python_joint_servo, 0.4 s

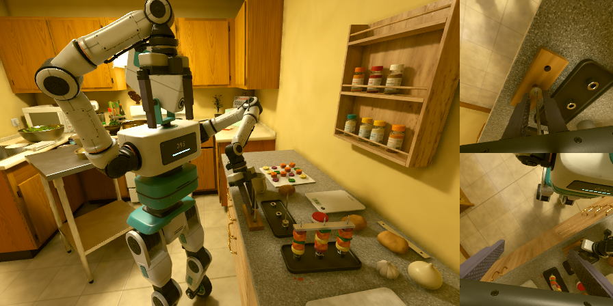R joints 169 24 -128 75 -26 115 -139, 323 -185 1383, 0 0 -100, 0 100 0, 128. L joints 121 29 -126 127 -107 54 -93, 442 94 967, 41 -11 -91, 25 97 0, 26. Torso joints 391. Base. Camera 779 -590 1487, -51 79 -33, 84 54 -2
right.servo_j([2.950, 0.411, -2.233, 1.301, -0.448, 2.010, -2.431])
right.gripper.move(0.128)
left.servo_j([2.120, 0.514, -2.204, 2.208, -1.864, 0.945, -1.627])
left.gripper.move(0.026)
torso.move(0.391)
base.move(0.000, 0.000, 0.000)

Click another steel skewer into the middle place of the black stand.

left.servo_j([2.120, 0.517, -2.204, 2.211, -1.868, 0.945, -1.625])
left.gripper.move(0.000)
